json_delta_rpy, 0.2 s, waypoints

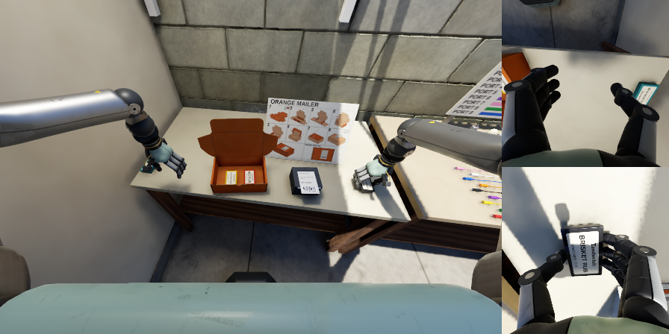R 555 -535 837, -1 0 -100, 14 99 0, 51, tips 0 -36 145, 23 33 147, 0 33 147, -23 33 147. L 558 341 931, 0 -1 -100, 15 99 -1, 81, tips 0 50 145, 23 -48 147, 0 -49 147, -23 -49 147. Base. Head 0 52. Camera 132 -1 1494, 62 0 -79, 0 -100 0

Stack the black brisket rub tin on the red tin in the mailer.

{"right": {"position": {"x": -0.2, "y": 1.6, "z": 41.0}, "rotation": {"roll": 0.0, "pitch": 0.1, "yaw": 0.0}, "grip": 0.29, "thumb": {"thumb_x": 0.0, "thumb_y": 11.0, "thumb_z": -2.0}, "index": {"index_x": 0.0, "index_y": -6.1, "index_z": -1.0}, "middle": {"middle_x": 0.0, "middle_y": -6.1, "middle_z": -1.0}, "ring": {"ring_x": 0.0, "ring_y": -6.1, "ring_z": -1.0}}, "left": {"position": {"x": -0.5, "y": 0.1, "z": 0.2}, "grip": 0.65, "thumb": {"thumb_x": 0.0, "thumb_y": 0.4, "thumb_z": 0.0}, "index": {"index_x": 0.0, "index_y": -0.4, "index_z": 0.0}, "middle": {"middle_x": 0.0, "middle_y": -0.4, "middle_z": 0.0}, "ring": {"ring_x": 0.0, "ring_y": 0.1, "ring_z": 0.1}}, "base": {"forward": 0.0, "left": 0.2, "turn_left": 0.0}}
